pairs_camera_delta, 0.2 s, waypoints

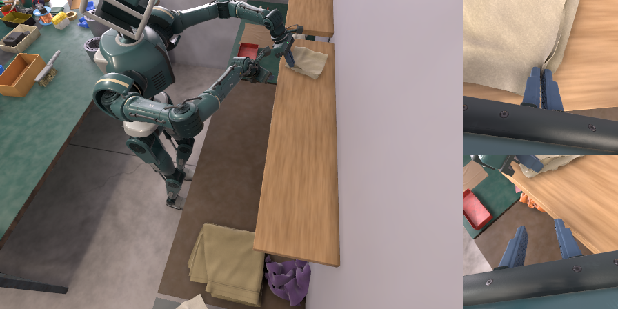R 146 -333 1060, 54 -12 83, 70 60 -37, 40. L 271 -412 1151, 50 61 62, -43 79 -43, 5. Base. Camera 1929, 0 -53 -85

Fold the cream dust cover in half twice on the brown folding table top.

R: position x=+1 y=+0 z=+0 | L: position x=+1 y=+1 z=+5 rotation rx=+0.2 ry=-0.4 rz=+0.1 grip=+1
